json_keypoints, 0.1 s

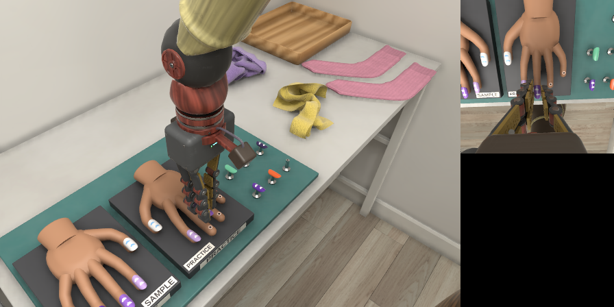R 521 -175 104, 0 0 -100, -39 -92 0, 14. Camera 358 181 586, 23 -69 -68, -94 -33 2
{"arm": {"points": [520.6, -175.1, 224.0, 527.1, -159.2, 104.0, 514.0, -190.6, 103.9]}}

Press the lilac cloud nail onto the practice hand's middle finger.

{"arm": {"points": [514.1, -173.0, 209.4, 518.0, -163.5, 89.4, 510.2, -182.1, 89.4]}}
